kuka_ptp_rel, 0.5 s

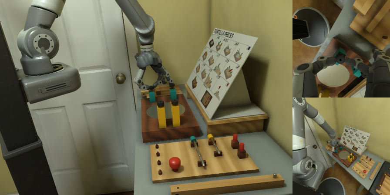R joints -6 28 -20 125 11 34 -35, 482 -86 110, 0 0 -100, 100 -3 0, 24, tips 0 -26 158, 30 100 175, 0 21 160, -30 100 175. Torso joints 860. Base. Camera -100 -926 461, 51 78 -36, 81 -58 -11

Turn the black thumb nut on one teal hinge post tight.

PTP_REL {A1 -2.03, A2 -4.04, A3 -2.16, A4 -0.30, A5 -4.36, A6 4.89, A7 1.40}
GRIP(33.5)
SET_thumb({thumb_x 0.0, thumb_y -2.8, thumb_z 0.5})
SET_index({index_x 0.0, index_y 19.0, index_z -13.3})
SET_middle({middle_x 0.0, middle_y 5.1, middle_z 0.4})
SET_ring({ring_x 0.0, ring_y 21.9, ring_z -14.8})
